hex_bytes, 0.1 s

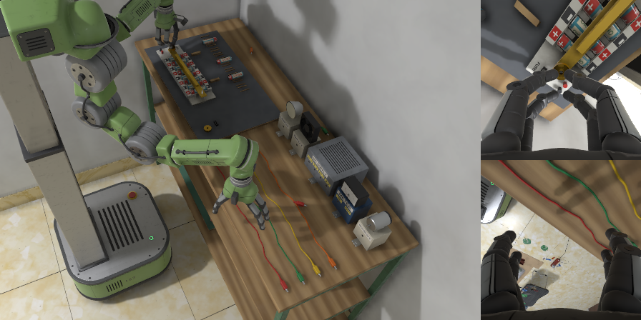R 71 1114 681, 6 99 -10, 92 -9 -38, 126, tips 18 -74 147, 18 74 147, -18 74 147, -18 -74 147. L -222 1129 1482, 0 100 1, -38 1 -93, 7, tips 19 11 147, 18 -12 146, -18 -11 146, -18 12 147. Base. Camera 1206, 5 78 62, 100 -6 0

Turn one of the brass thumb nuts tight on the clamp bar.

8008008008008008000008008008008008008008008008008008008007FF8038388018007E8F20800800800800800800800800800800800800800800800
